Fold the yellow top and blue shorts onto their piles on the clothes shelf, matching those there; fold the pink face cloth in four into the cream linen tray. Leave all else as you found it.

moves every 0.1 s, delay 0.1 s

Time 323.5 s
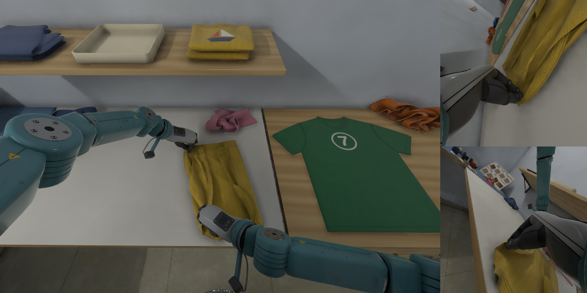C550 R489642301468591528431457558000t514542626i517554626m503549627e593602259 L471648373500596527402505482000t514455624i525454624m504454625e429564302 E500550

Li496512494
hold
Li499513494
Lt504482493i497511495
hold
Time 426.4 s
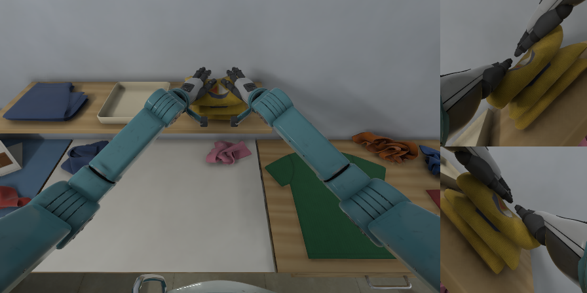C550 R514604386487587548477450584029t556604575i527643597m505653602e571591287 L484604386513587548478550416030t556396575i527357597m504347602e428591287 E500550

R500506500 L500506500
R500506500 L500506500
R500505500 L500505500
hold
Lt500499499
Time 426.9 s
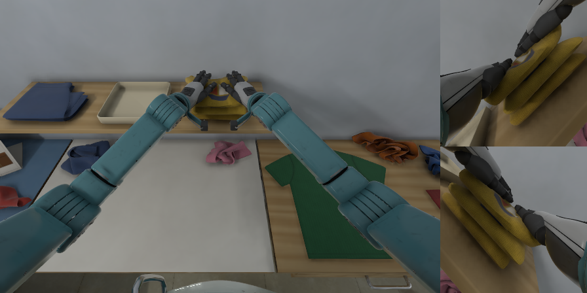C550 R514607386487587548477450584029t556604575i527643597m505653602e571592286 L484607386513586549478551416030t556396575i527357597m504347602e429592286 E500550

Rt500500499
hold
Lt501500500
hold
Lt501501500
R500501500 L500502500t499500501
R500503501 L500503500t498499501
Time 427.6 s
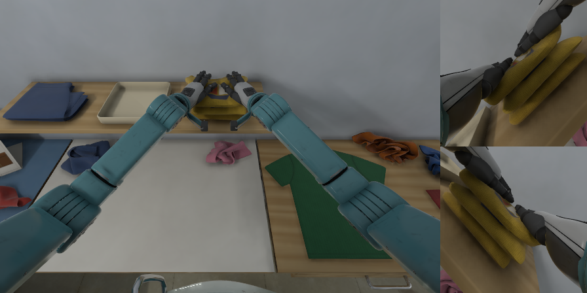C550 R514608386487587548477450584029t556604574i527643597m505653602e571592286 L484607386513586549478550416030t558397574i527357597m504347602e429592286 E500550

R500504501 L500504500t498499500
R500503500t500500501 L500504501
R500503500 L500504501t499500500
R500503500 L500504500t499500500
R500504500t499501500 L500504500
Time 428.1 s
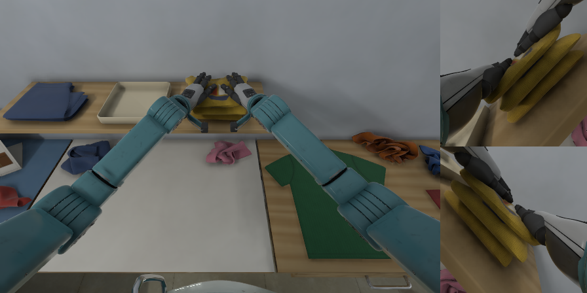C550 R514609386487587548477450584030t556604574i527643597m505653602e571592286 L484609386513586549478551416029t555396574i527357597m504347602e429593285 E500550

L500504500
R501503501t501500500 Lt501501500
R501504501t498501500 L500504501t502501501
L500505501
R500504501t501500500 L500505500500500501500
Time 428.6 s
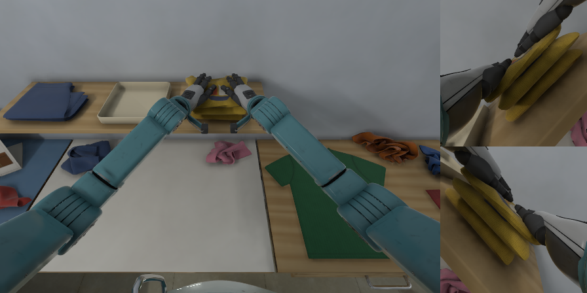C550 R514610386487587548477450584029t556604574i527643597m505653602e571592286 L484610386513586549478551416029t554396574i527357597m504346602e429593285 E500550

Rt501500500 L500505500
R500504501 L499506501
L499506501
R500504500
R500505500t499500501 L499506501
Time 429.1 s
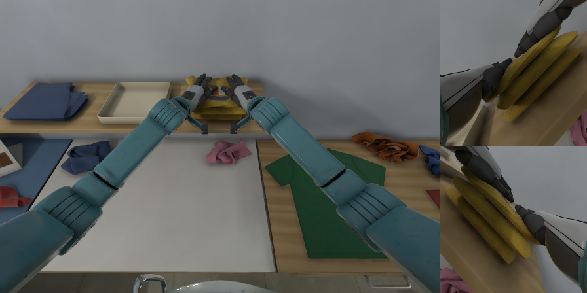C550 R514610386487587548477450584029t556604574i527644597m505653602e570592286 L484610386513586549478551417030t556396575i527357597m504346602e429593285 E500550

L499507501m501501501
hold
R500505501t501500500m500500501 Lt500500499
hold
Rt499500500i500499500 Lm499500500
Rt496501500
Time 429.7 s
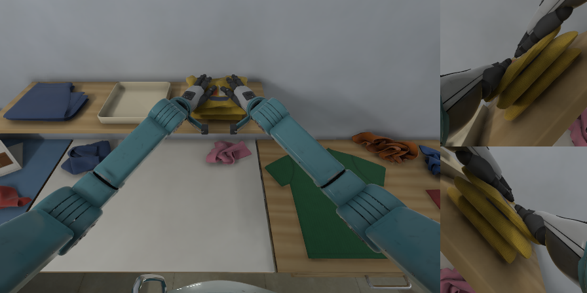C550 R514611386487587548477450584030t557604574i527644597m505654602e570593286 L484610386513586549478551417029t554396574i527357597m505347602e429593285 E500550

Lt502501501
Rt497501500
Rt496501500 Lt502501501
Rt499500500
Rt503499500m499499500
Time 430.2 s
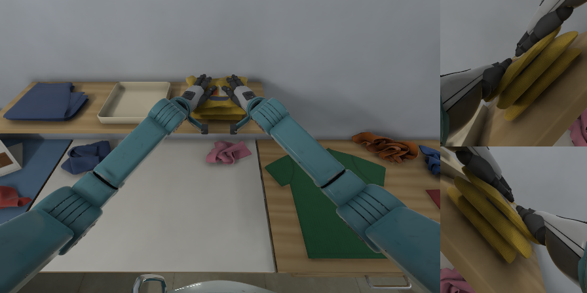C550 R514611386487587548477450584028t551605574i527643596m505654602e570593286 L484610386513586549478551416029t556396574i527357597m504347602e429593285 E500550

Rt505498500i500500501 Lm500499500
Lt501501501
Rt504499500
Rt503499500 Lm500501500
hold
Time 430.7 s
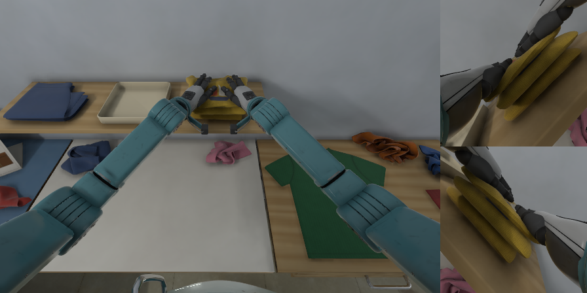C550 R514611386487587548477450584030t557604574i527644597m504653602e570593286 L484610386513586549478551417030t556396575i527357597m504346601e429593285 E500550

hold
Rm501500500
hold
Lm500500501
Rt500500501i500499501
Lt501500500
Lm500501501
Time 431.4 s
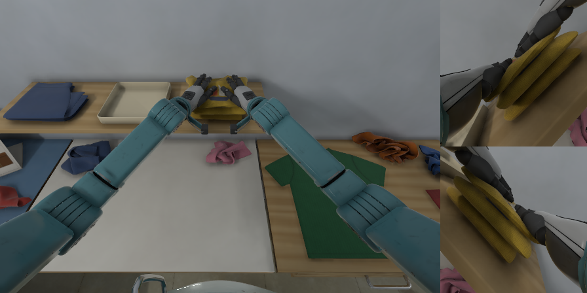C550 R514611386486587548478450584030t557603574i527643597m505653602e570593286 L484610386513586549478551416030t556396575i527357597m504346601e429593285 E500550

Rt498501500m500501501
Lt501501500
hold
L499506501t500500501
R501499501 L500501501
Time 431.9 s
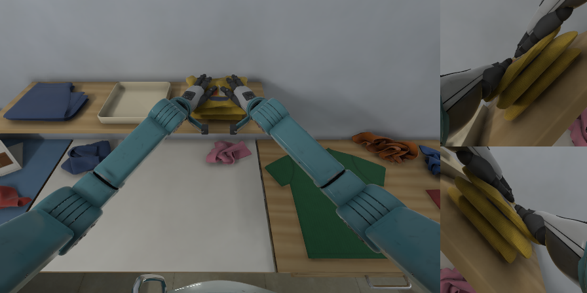C550 R514611386487587548477450584030t556604575i527643597m505654602e570593286 L484610386513586549478551417030t556396574i527357597m504347602e429593285 E500550

R501492501t500500499 L500494501
R501482501 L500485500500500501500
R501474501 L500475500500500501500
R500471499i500501499 L500471499
R501473498t500500501 L499473497
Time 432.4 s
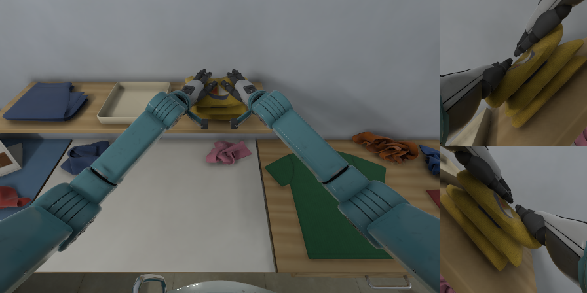C550 R515604386487587548477450584029t556604574i527643597m505653602e571591287 L484604386512587548478550416030t556397575i527357597m504347602e429591286 E500550

R502476495 L498477493
R504479490 L496480489
R507482483 L494482482t499499499
R510484476 L491484476
R511487471t501500500 L489487472
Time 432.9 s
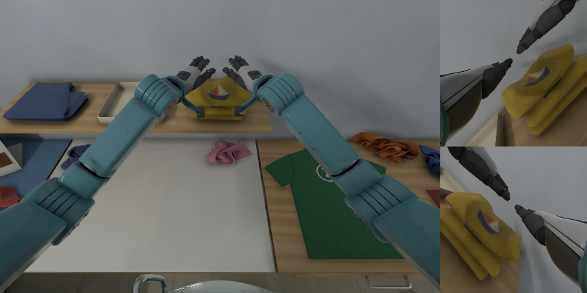C550 R516592382487587548477450584030t556604575i527644596m505653602e575589288 L483592381512587549478550416030t556396575i527357597m504347602e425590287 E500550

R512490469e521505488 L488490470
R511494473t499500500 L490494473e483504489
R508497479t497501500 L492497479
R505499488 L495499488
Rt499501500 L498500495
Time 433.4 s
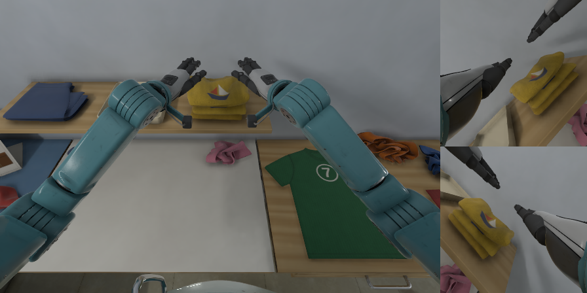C550 R522587368487587548477450583030t556604575i527644596m505653602e583592282 L477587367512586549478550416029t555396574i527357597m504347602e417593282 E500550

R500500500t501500500
hold
Rt499500500
Rt500500499 B499501500
Rt501500500 B499507500
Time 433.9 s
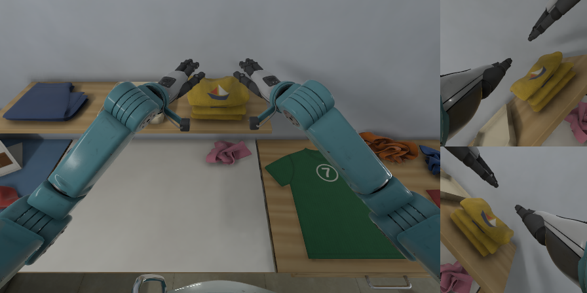C550 R522587367487587548477450584030t555604575i527644596m505653602e584592282 L477587366512587548478550416029t555396574i527357597m504347602e416593281 E500550

Rt501500500 L500500500 B498516500
B497525500
B495534500
Rt501500500 B494542500
R499500499 B493548500
